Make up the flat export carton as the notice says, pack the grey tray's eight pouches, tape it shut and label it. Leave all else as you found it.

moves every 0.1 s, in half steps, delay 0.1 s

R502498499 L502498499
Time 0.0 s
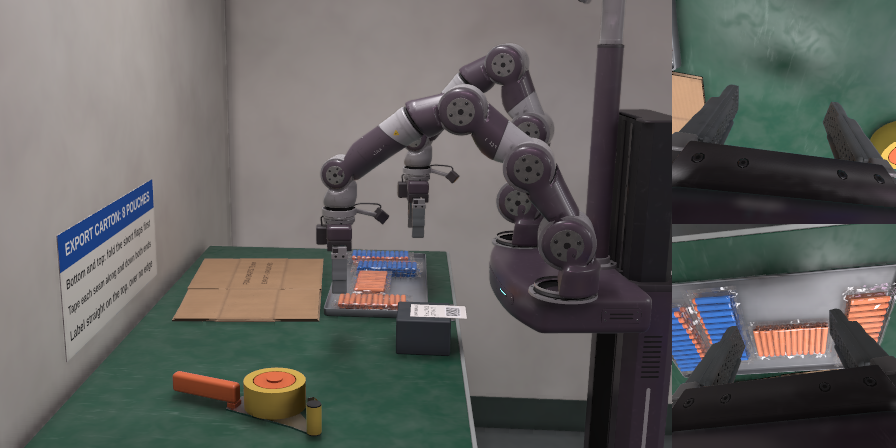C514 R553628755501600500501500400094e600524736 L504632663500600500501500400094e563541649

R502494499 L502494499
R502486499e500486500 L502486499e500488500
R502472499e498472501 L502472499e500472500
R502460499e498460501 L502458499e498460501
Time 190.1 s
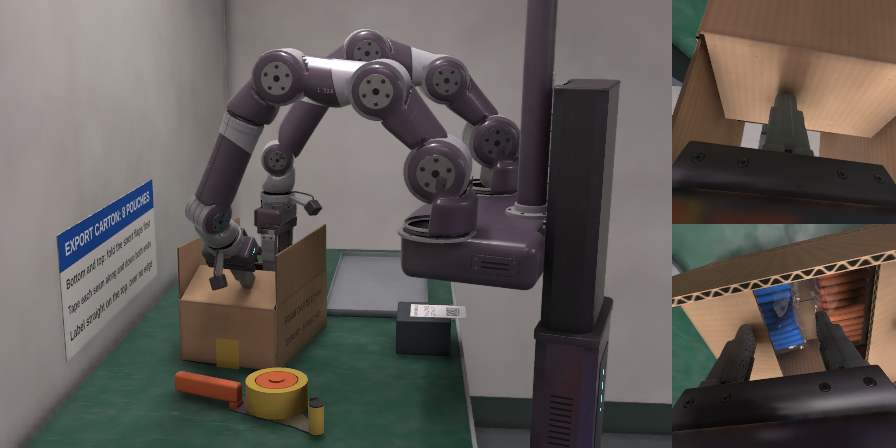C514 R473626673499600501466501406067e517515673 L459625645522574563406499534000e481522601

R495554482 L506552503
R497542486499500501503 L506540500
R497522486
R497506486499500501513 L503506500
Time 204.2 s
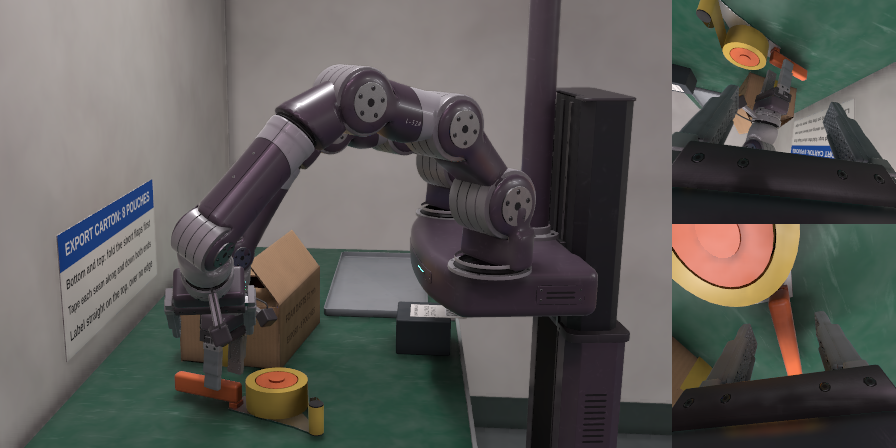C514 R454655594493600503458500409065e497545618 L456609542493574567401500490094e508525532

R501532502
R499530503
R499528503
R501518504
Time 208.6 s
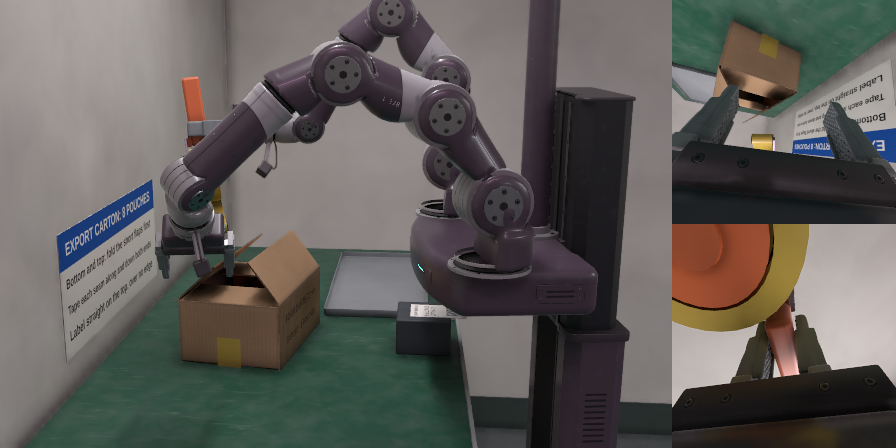C514 R430552661401500483517485403026e529497665 L443602591493575566401500490094e503518559

R493492543517510517500 L498494522
R498498516507506506500
hold
hold
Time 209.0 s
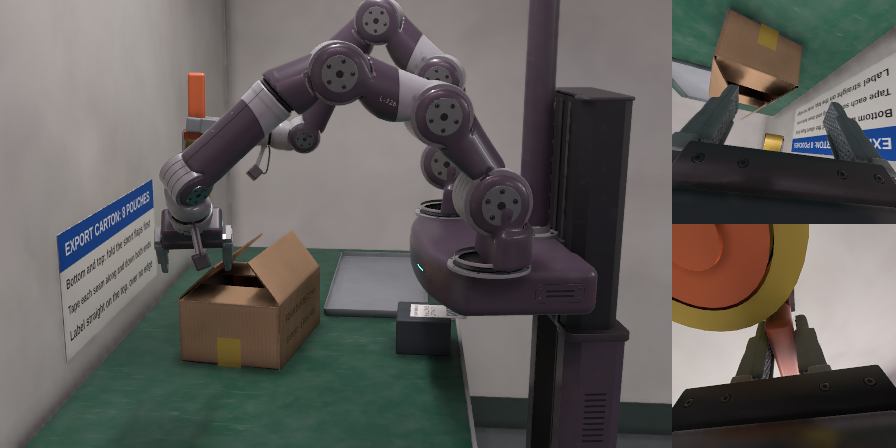C514 R428550671401489489511500401026e524500668 L442601596493575566401500489094e503518562

L501498497
hold
hold
R501496497
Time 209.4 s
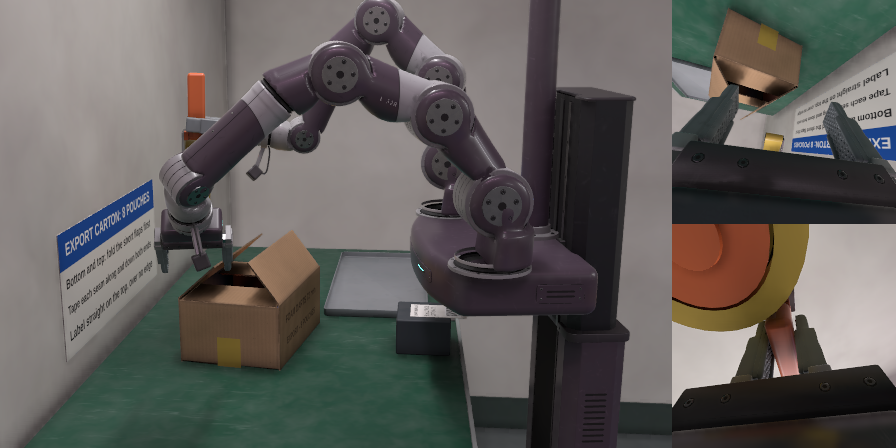C514 R428550670401489490511500401026e524500668 L442601596493575566401500489094e503518561

hold
hold
hold
B500500499
B499499491
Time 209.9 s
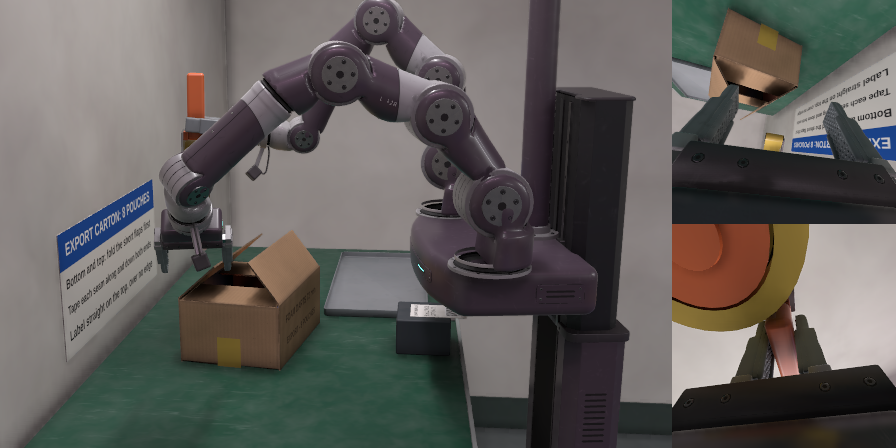C514 R428550670401490489511500401026e524500668 L442601596493575566401500489094e503518561

B497497476
B494495459
B492494445
B491493435
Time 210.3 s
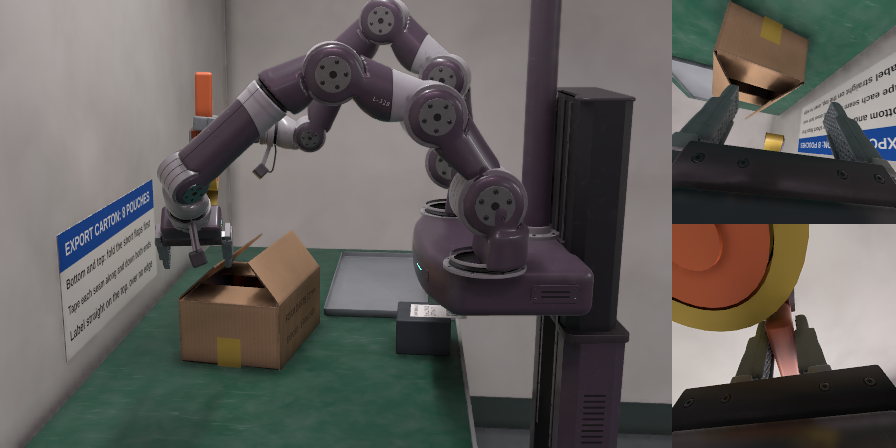C514 R433550680401490496504500400026e529500672 L442601604497574567400500495094e501518567

B490492430
B490492431
B491493436
B493494446
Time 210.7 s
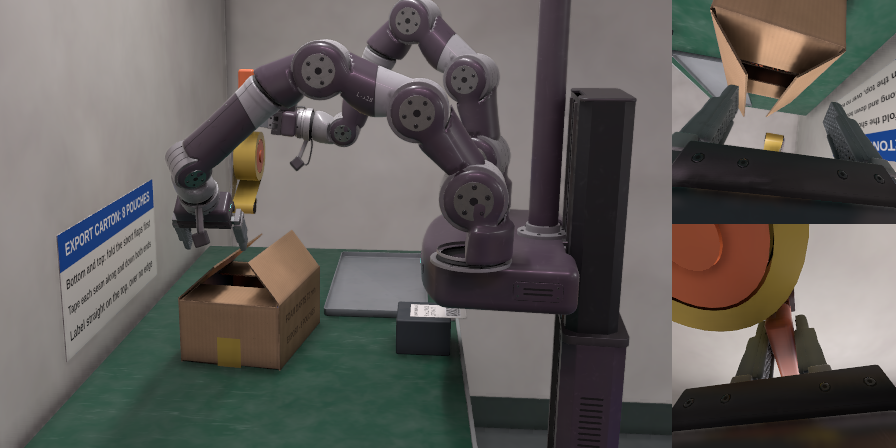C514 R453550710402490515485500401026e545500683 L447601634510575566401500515094e497518586

B495496460
B497498478
hold
hold
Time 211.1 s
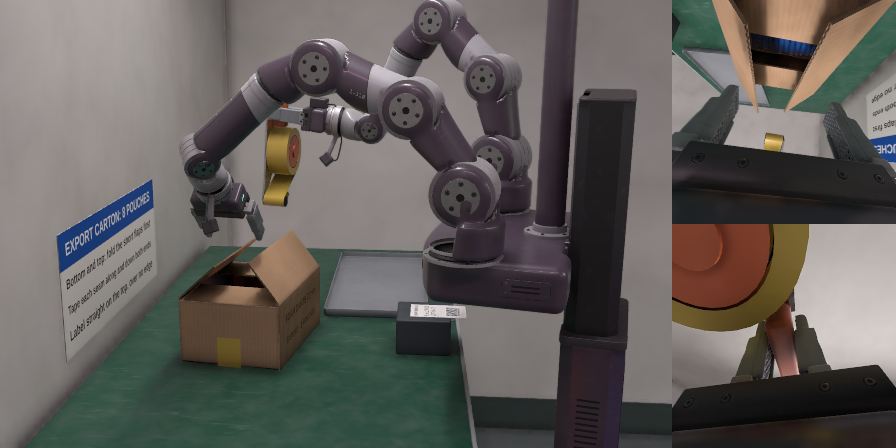C514 R467550726404490526474500404026e556500689 L453601651518575564403500526094e496518597

hold
hold
hold
R503530497500500500500 L504520496
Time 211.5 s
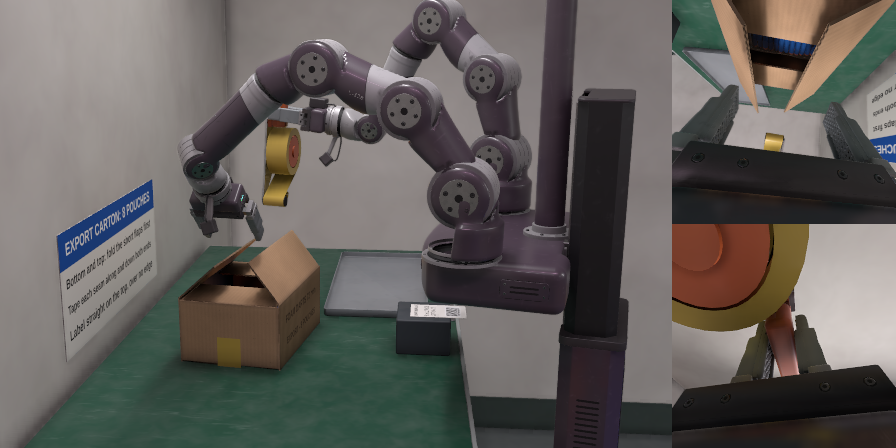C514 R467550726404490527473500404026e556500689 L453601651518575564404500527094e497518597

R503564494500500497500 L503544494
R500584494 L503556494
R500582494499498496500 L503556494500498500483
R503582494499498496500 L504554496
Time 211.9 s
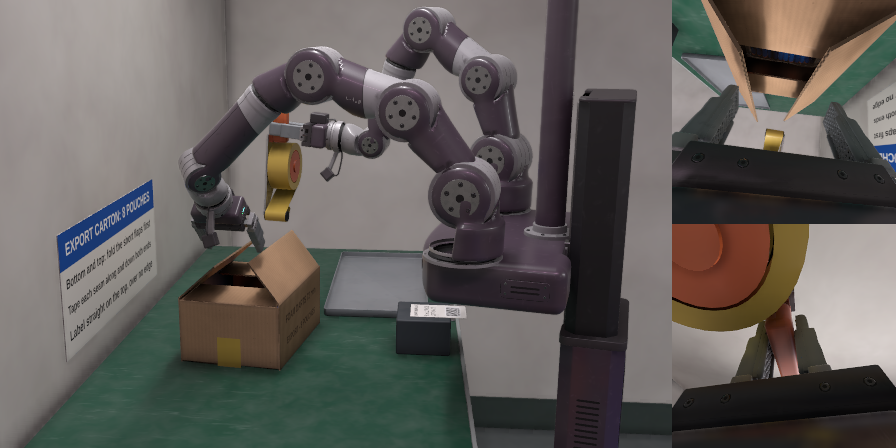C514 R467561725404491527473500404026e549506692 L453608651518575564404500527094e494522598

R506580495 L504554496501500501477
R506576495500500497500 L503556497
R503570494499500496500 L501558499
R500562494 L501560499
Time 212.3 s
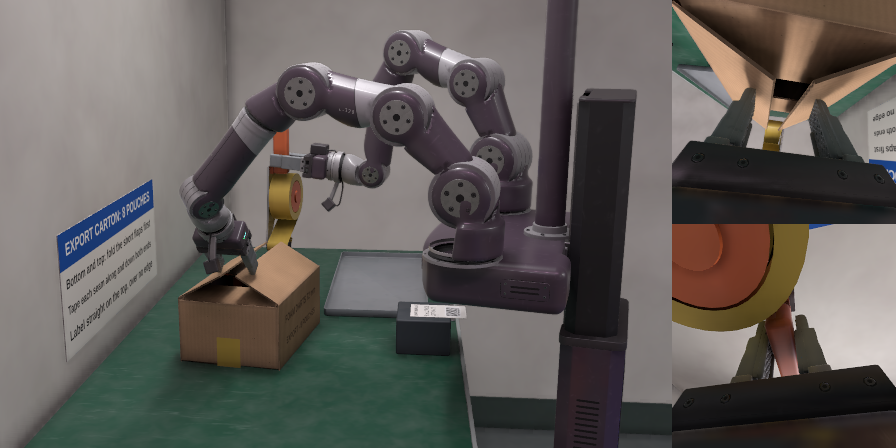C514 R468579724404493526474500403026e540517698 L453620650518574565404500526060e490529598

R500556494499500499500 L503556497
R502550493 L504540499
R500544492497500500500
R496530481
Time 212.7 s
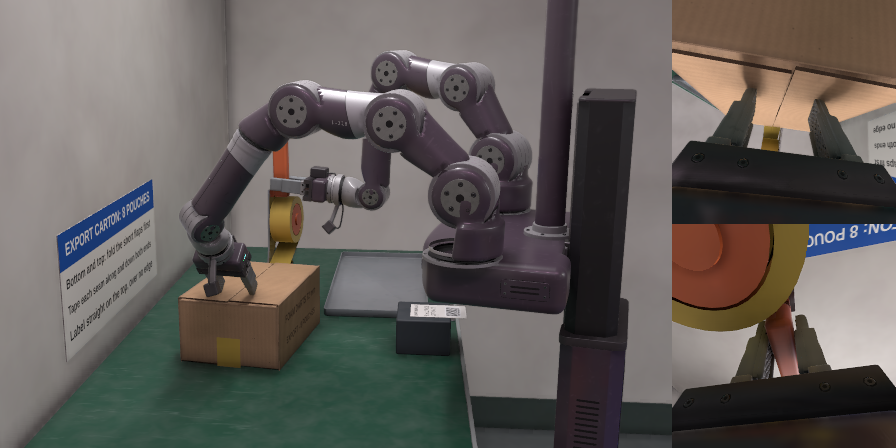C514 R467591724404494526474499403026e534527702 L453629650517574565404500526058e488535599

R493512469
R490502460503500500500
R489496456507500499500
R487482451516498496500
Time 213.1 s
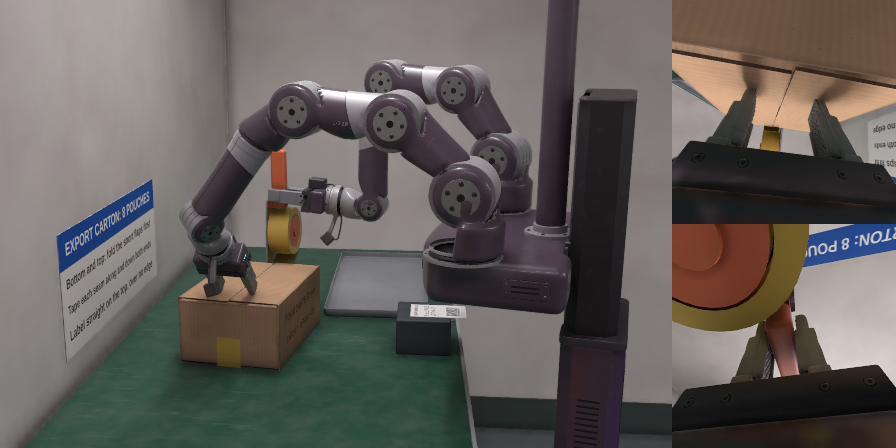C514 R466596719404494526474499404026e531531699 L453629650517574565404499526058e487536599

R486468444521498494500
R485460440527500494500 L504512499
R484462439531500493500
R484468436533500491500
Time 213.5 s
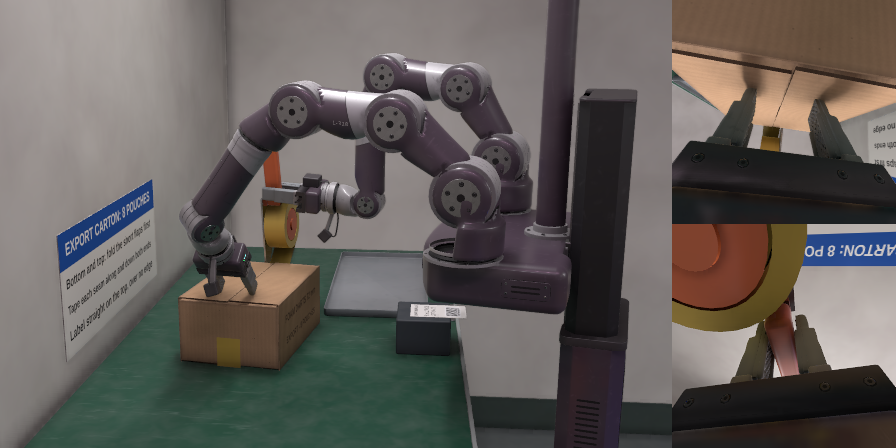C514 R464591709403495525474519405027e530527690 L453629650517574565404499526058e487536599

R482474434536498491500
R482476434536498491500
R482478434536500491500
R482486434531500493500
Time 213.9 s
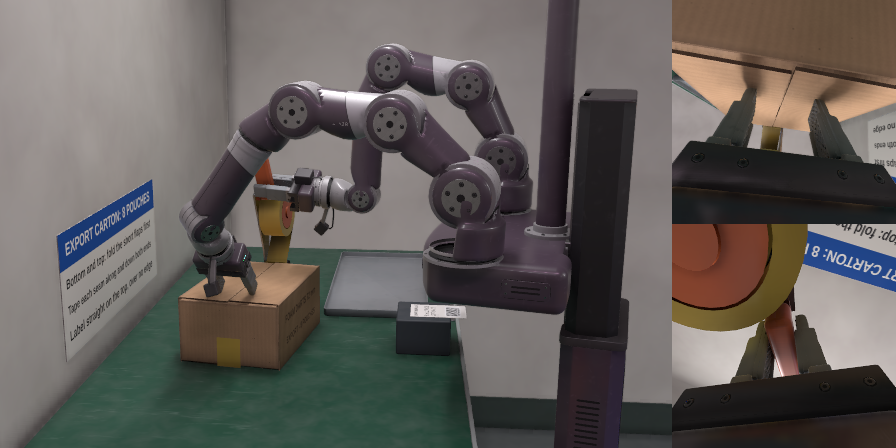C514 R461587697403495524477542412027e530522679 L453629650517574565404499526058e487536599

R484498436527498494500
R485510437523498495500
R486516442517498495500
R491512462
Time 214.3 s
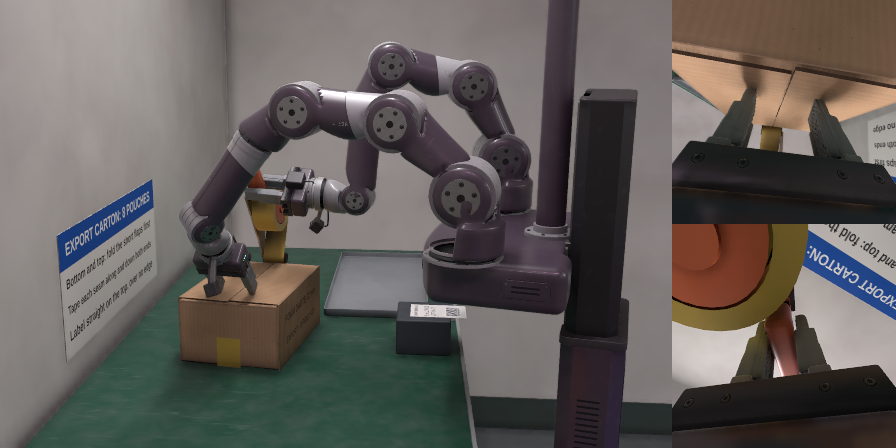C514 R457586683403495522480562425026e529522669 L453629650517574565404499526058e487536599

hold
R501502499497500500500
hold
R500502500
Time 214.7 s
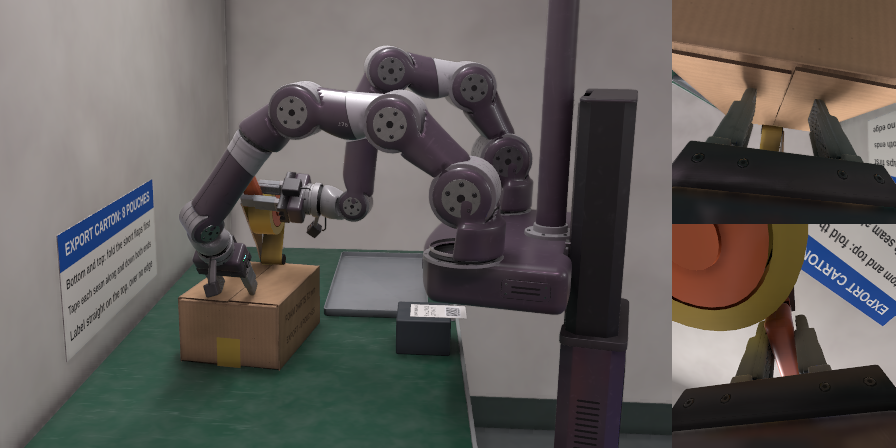C514 R455587678403495522481567428026e528523666 L453629650517573566404499526058e487536599

L503502494497498500492
R499504496 L501452477504496499500
R499504490 L498394460511494498473
R501504483496498501500 L497358453514492498500
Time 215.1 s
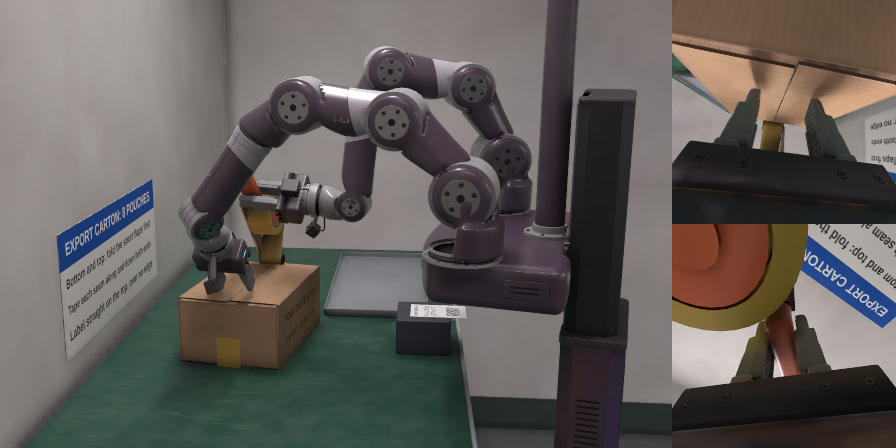C514 R455587678403496522481567429026e528523665 L453626649517573566403500525050e488534598

R501504480496500501500 L501362455511492498475
R499504482497500500500 L501374460509494497500
R496504479 L502384468506494497500
R495506477499500499500 L504388472500494497500
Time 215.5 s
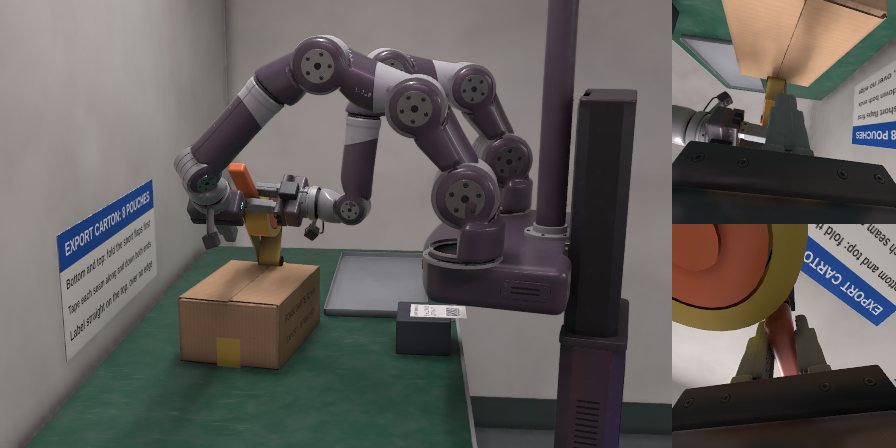C514 R454588673403495522481569430026e527524663 L452596638513566574402499519000e497517589

R495508472499500499500 L506388475496494498500
R494512462506500497500 L509392475493494501500
R490520449511500495500 L511400476489494502500
R486528439519500494500 L512422481487494501500
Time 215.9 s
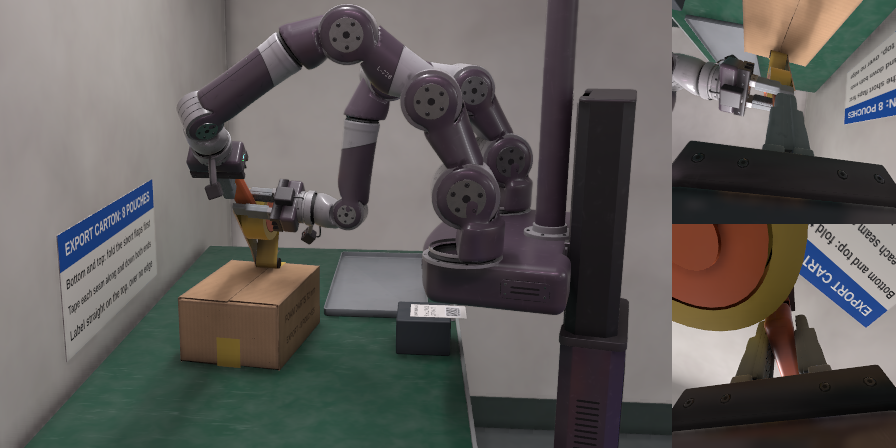C514 R452590666403496522482573434026e527525658 L453575633509569572401499514000e507505585

R484534433523500492500 L513446488487492501500
R483540429526498492500 L516476502487492501500
R484540427526498492500 L518498516487494501500
R485538429523500492500 L522520529487494501500
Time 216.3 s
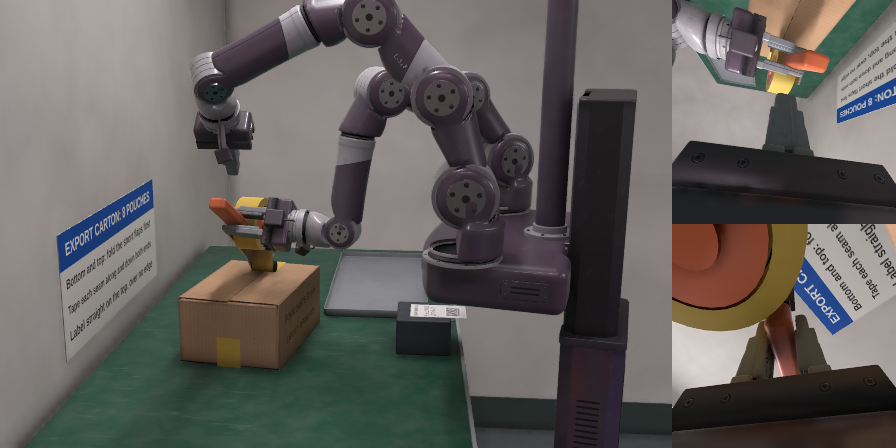C514 R448597652402497521487586451026e524532648 L456566631505575566400500508000e516499584

R484534427520500495500 L523528539487494501500
R484532422517498495500 L524534546490492501500
R482532416517498495500 L524538549493492501500
R480532412517500495500 L524548549
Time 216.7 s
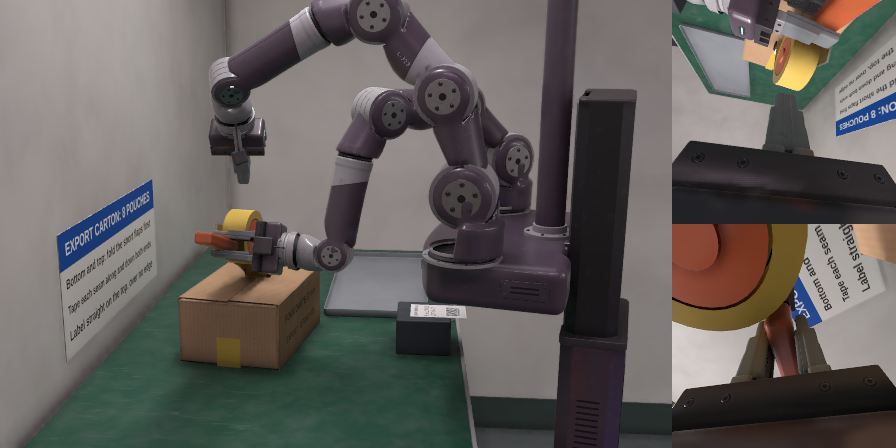C514 R444605636402498521491594467026e523541637 L460573640502580560400500503000e519498588

R479528410516500496500 L525558550
R480522414510498496500 L522570553
R483516420506498497500 L521576554500500500500
R485508432503498500500 L520580550
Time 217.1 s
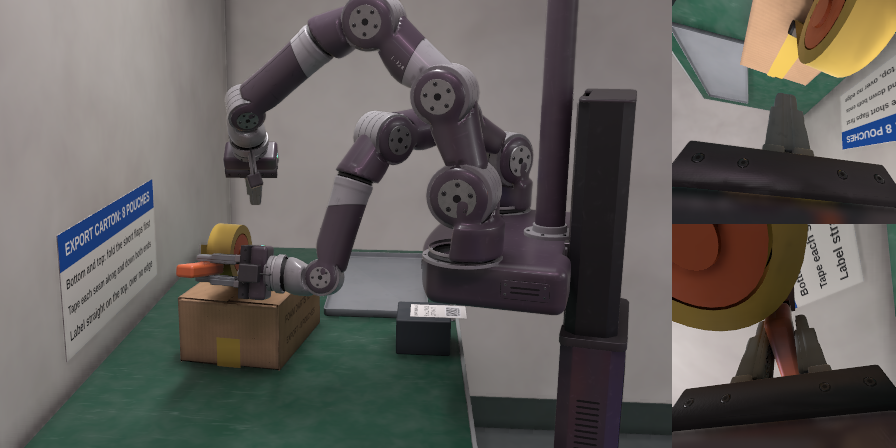C514 R439611618402499521495598480026e524551626 L464586650501581559400500502000e518500594

R488500440 L518580543
R489496447 L514578536497500500500
R489496450 L513574529494500500500
R489496453 L511574523491500503500
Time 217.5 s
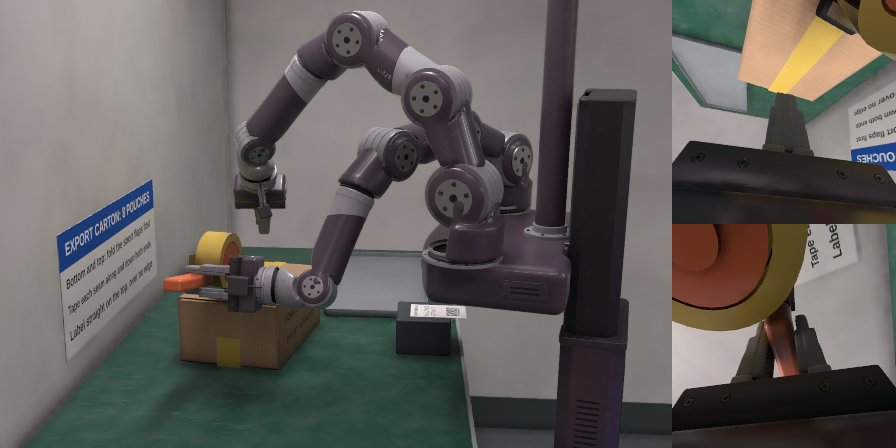C514 R436612605402499520495598482026e526557620 L467602659502582557400501502000e512507601

R490496454 L506574521489500502500
R491496459 L505572517484500501500
R494498462 L507570513484500501500
R494498467 L505564506
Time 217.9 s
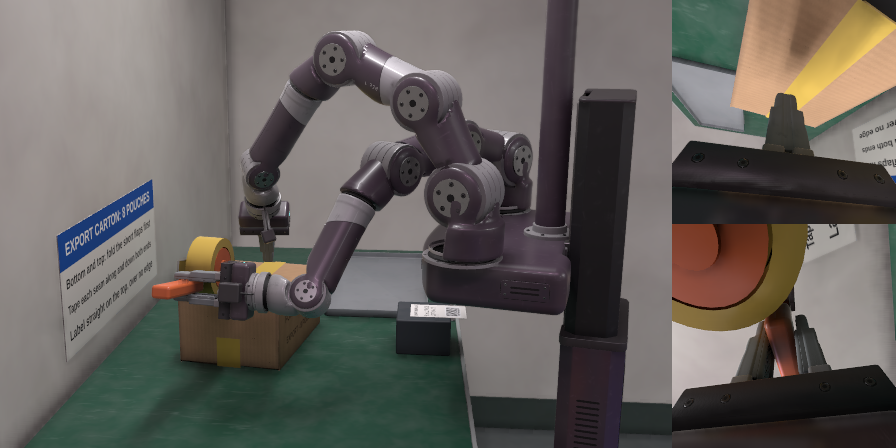C514 R433611596402499520495598482026e527563617 L468618662501587549400500502000e507515609

R497502473 L504556502
R498510480 L500542500
R502514490 L501532501
R504512504 L503516500499500501500
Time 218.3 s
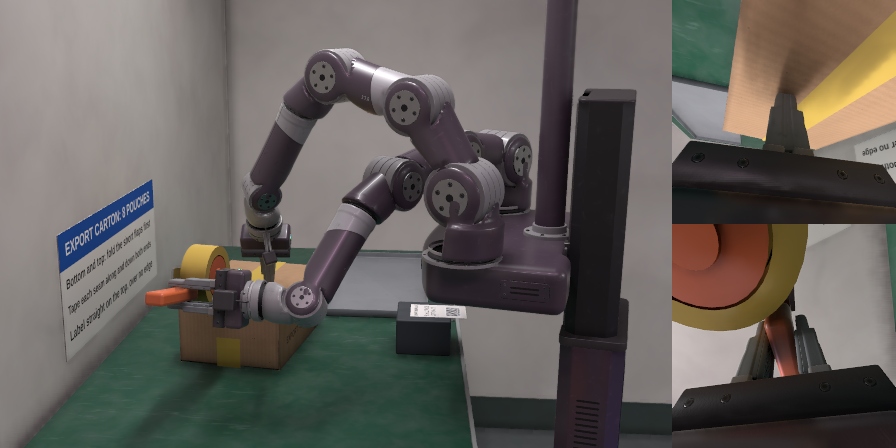C514 R432613591402499520495598479026e528569615 L468628663501588547400500502000e503523613

R505508514 L504508502
R504510519
R504518519
R505526517
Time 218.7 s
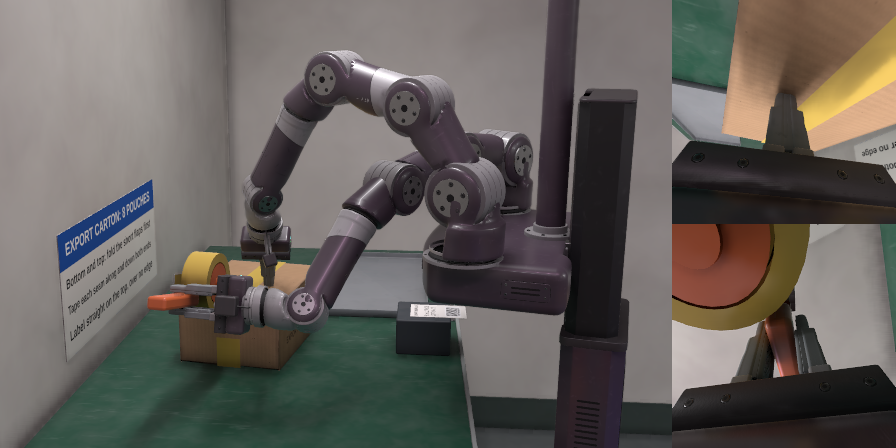C514 R432616591402498519494597477027e528571615 L468629663501588547400500502000e503524613

R504530516
R504534516
R504532516
R505522514
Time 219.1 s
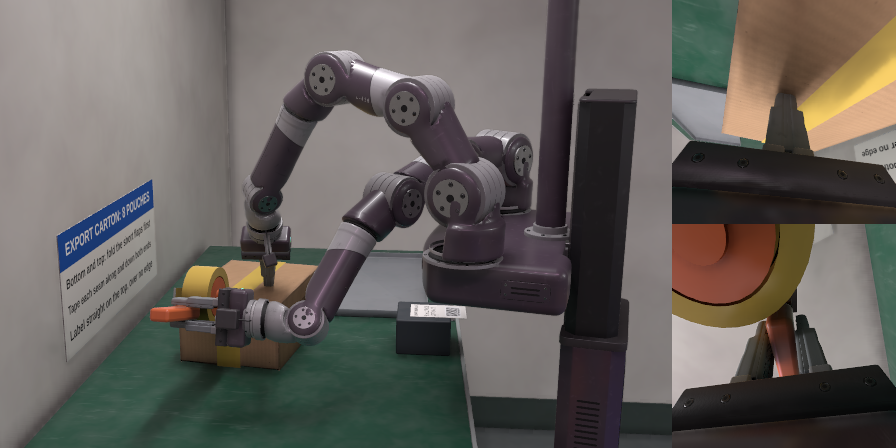C514 R433623592402498519494597477027e528577616 L468629663501588547400500502000e503524613

hold
hold
hold
L504466502
L503424500
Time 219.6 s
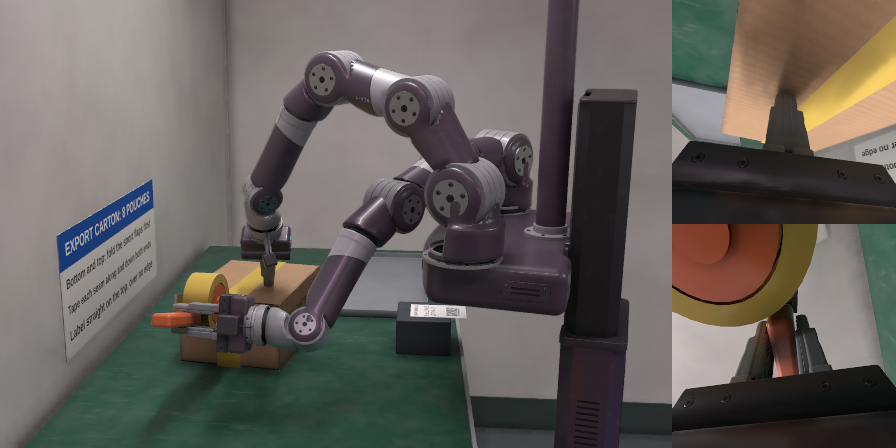C514 R433625592402498519494597477027e528580616 L468629663501588547400500502000e503524613

L499388493501500501500
L501378477503500500500
L497374459504500499500
R503494503500500500500 L495372445507500499500
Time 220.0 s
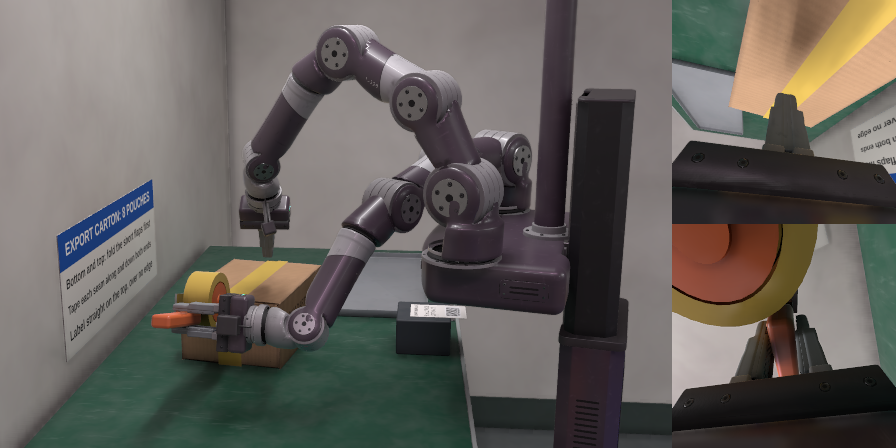C514 R433625594402499520494598479027e528580616 L468611661500588548400499502000e509511608

R504478513489500502500 L492372436509500497500
R508460523479500506500 L492376430509500497510
R509448530473500509500 L490388416508498500509
R510448531471500508500 L486404401508494500511
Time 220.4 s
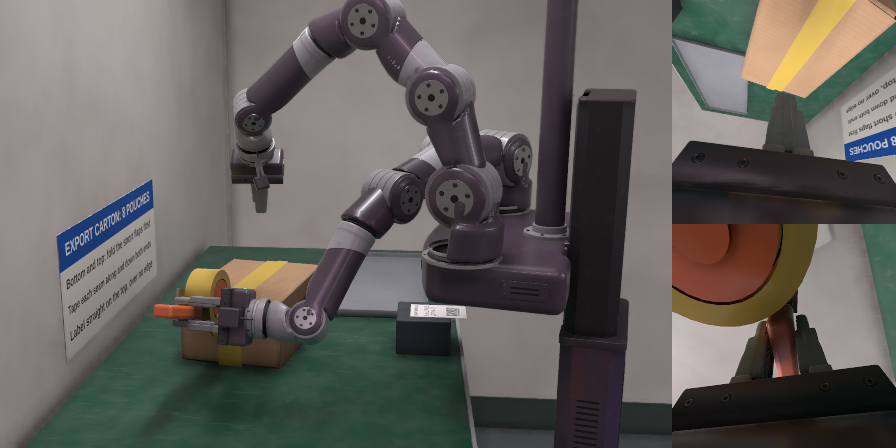C514 R433621596402499520493595471027e527574616 L466585648501585553400500501008e519499595

R509446530471500508500 L483428385508490500500
R509446530470502509500 L479452372508488500526
R510450534470502509500 L477474365508486500500
R511456541471502508500 L478486362506486500515
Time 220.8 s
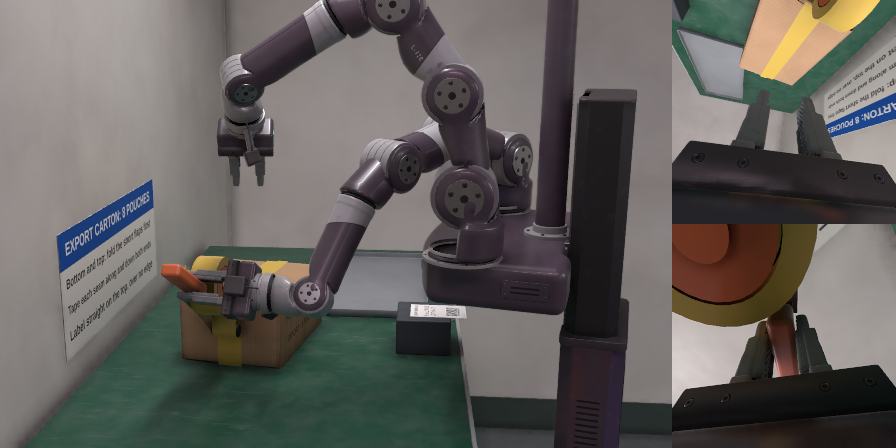C514 R435611602402497520487586450027e527561619 L462570625496581559400499495034e526494583

R513462546471500508500 L478492362506484500500
R514464547471500510500 L476494363507484502515
R514466547471502510500 L478494362507484502500
R513466549471502508500 L476494361507484502515
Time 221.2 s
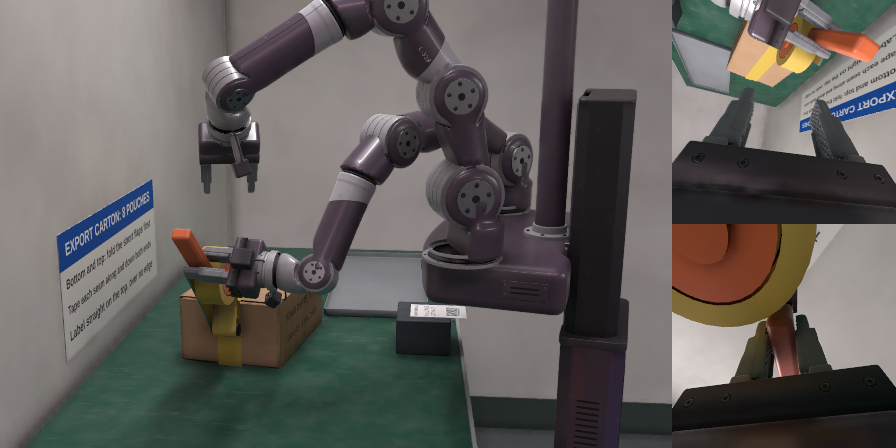C514 R437604610402497521483572432027e527551623 L456568596489577563401499484064e524495573

R513466549471500508500 L476494361507484502500
R513468543473500509500 L476494361507484502515
R505476511484502507500 L476494361507482502500
R497482476494502503500 L479496369506484500500
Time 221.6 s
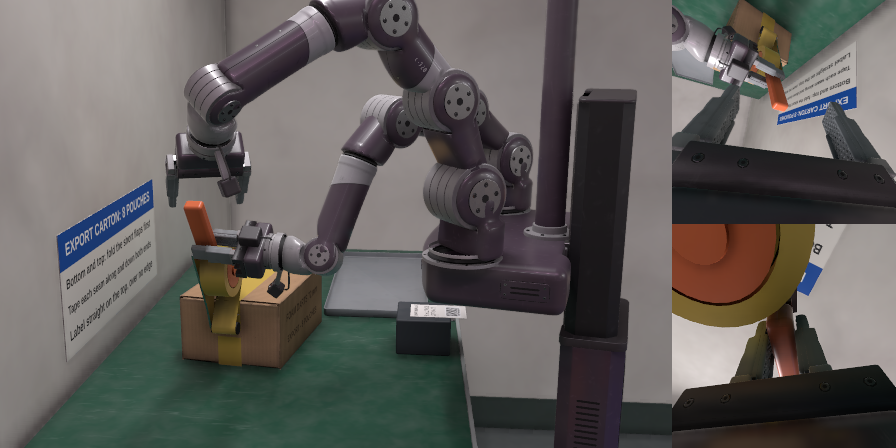C514 R440598619402496522479554418027e528543628 L450567568481573566404500473094e518500560

R489486447501500501500 L489496415503490500500
R485482434506500500500
R488462443 L504496499499498501500
R492436453504498499500
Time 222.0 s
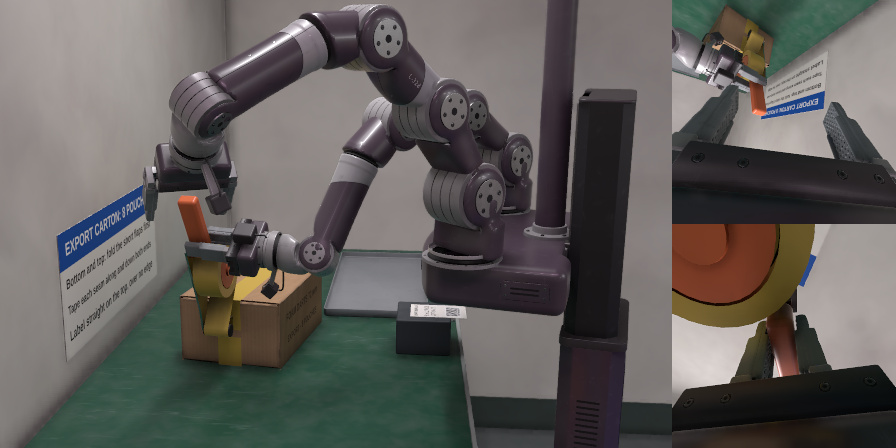C514 R437595610403495523478552418027e529545624 L447567549476571567406501466094e514505550

R493416460504498499500
R494410464504500499500
R494410467506500500500
R494416470
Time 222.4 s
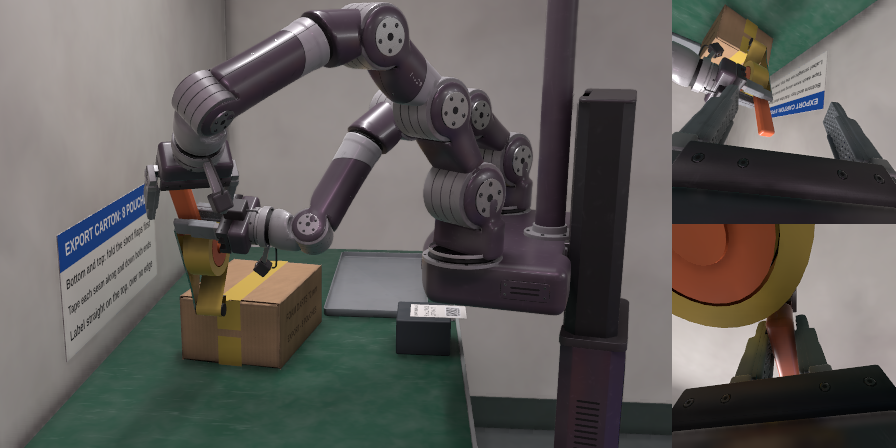C514 R435581601403496523479554419027e531538622 L447566550476571566406500466094e514505550

R499446482503500500500
R503476494
hold
hold
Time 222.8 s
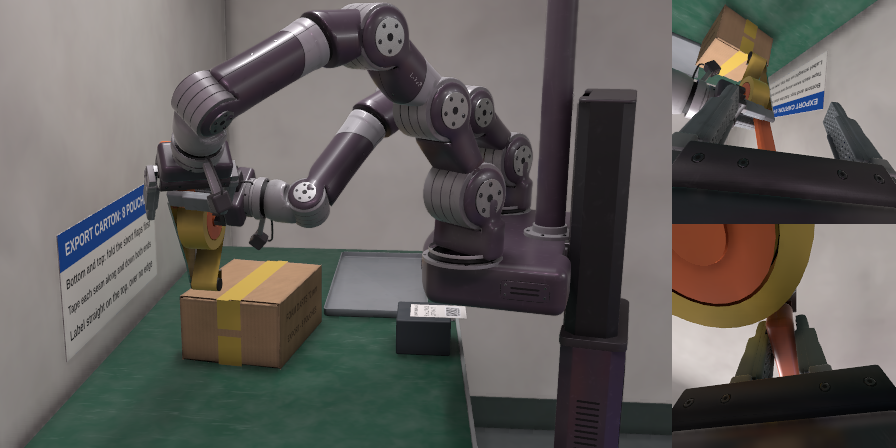C514 R434570597403496523479556420027e533534622 L447566549476571566406500466094e514505550

hold
R504496502503500500500
hold
L504496502
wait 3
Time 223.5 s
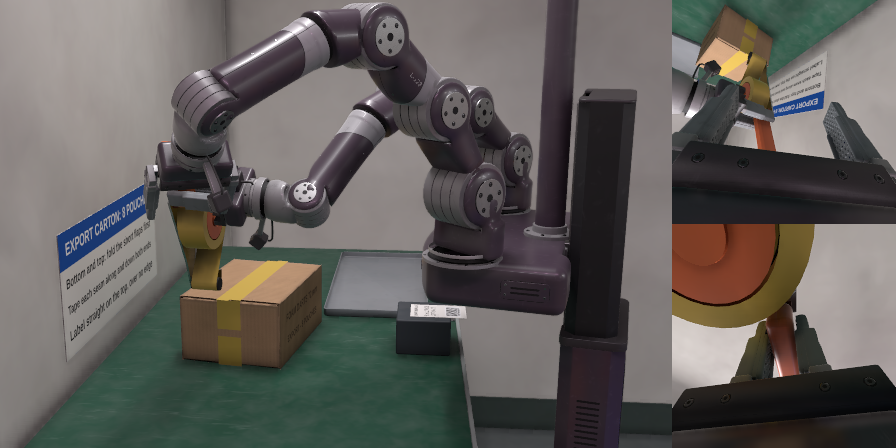C514 R434570597403495523479556420027e533534622 L447566549476571566406500466094e514505550

B500501504
B502502516
R503496500 B504505533
B506507550
B507510562
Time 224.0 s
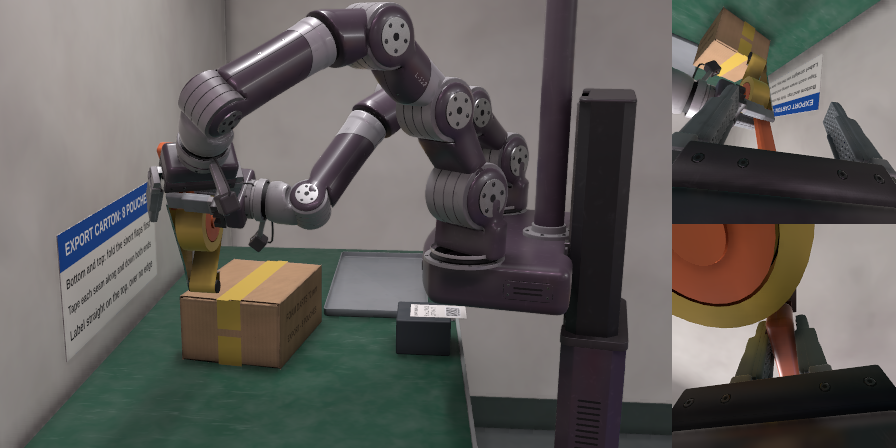C514 R434570590402495518482556419027e532534619 L450566543473571565408500462094e516505547

B508510568
B508511569
B507510565
B506508556
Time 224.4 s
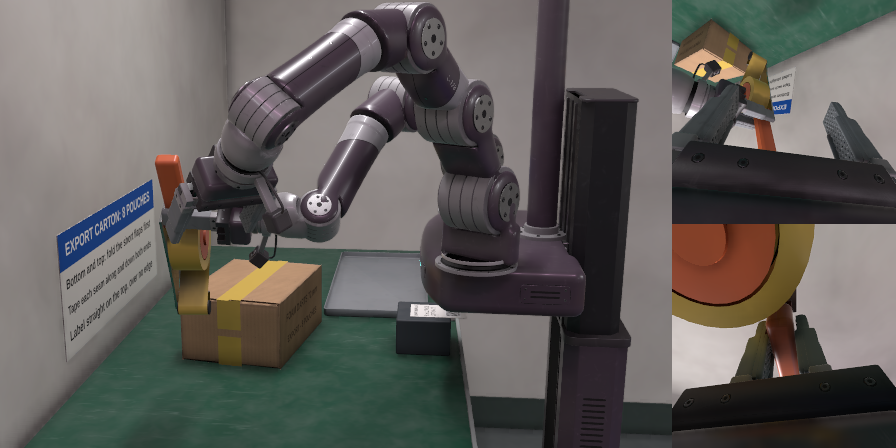C514 R438570559400495500498556417027e529534606 L462567515461571559417500445094e527505532

B504506542
B503504525
hold
hold
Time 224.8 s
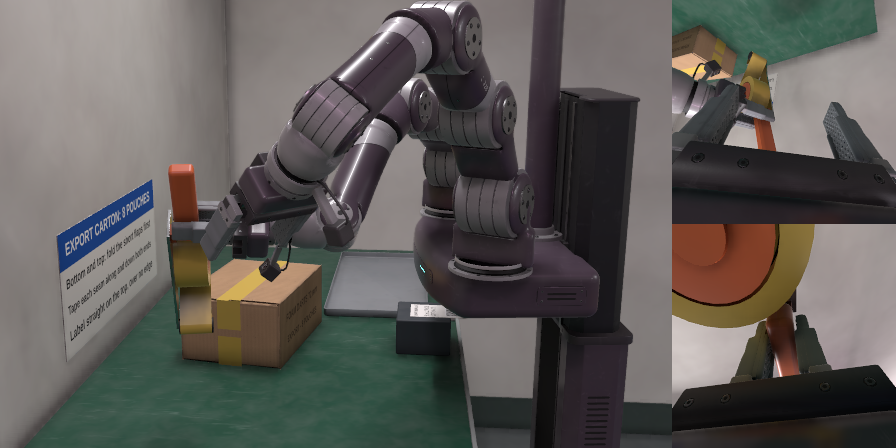C514 R444570539401495487508556418027e528534597 L474566499454571553424500435094e536505524

hold
hold
hold
R479472496492488508500
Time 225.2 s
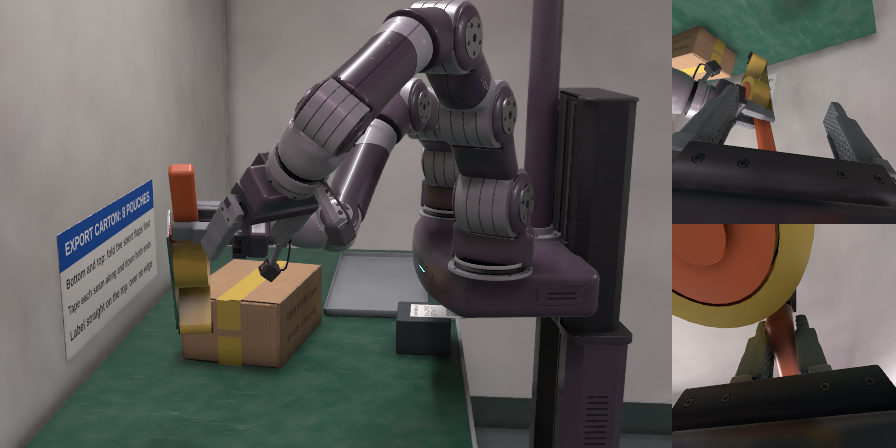C514 R444570539401495487508556418027e528534597 L473566499454571553424500435094e536505524

R451448492482474514500
R438438491478464515500
R439446493480460510500
R445458497484456504500
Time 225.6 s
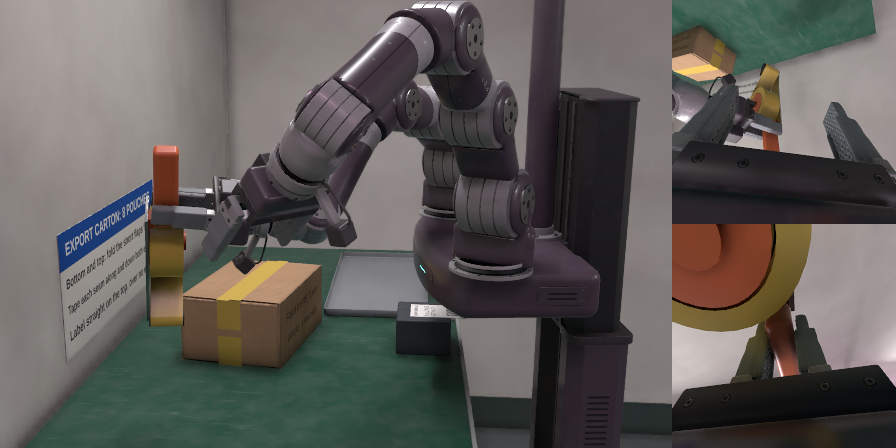C514 R436562537405486473518547414027e523533601 L473566499454571553424500435094e536505524

R447474502490456496500
R448502515494460481500
R446526531497466467500
R449548549497478456500
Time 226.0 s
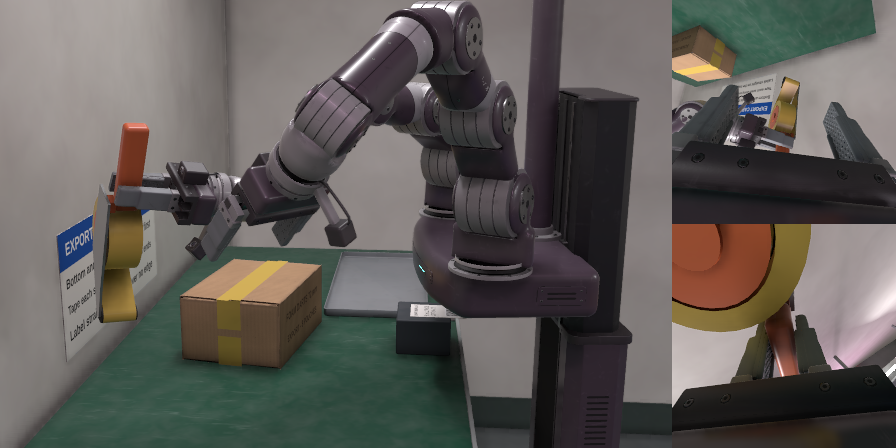C514 R423558536416486447545536419027e513531610 L473566499454571553424500435094e536505524

R454560558497490450500
R464566560492502445500
R472568559491512445500
R482570555491516447500
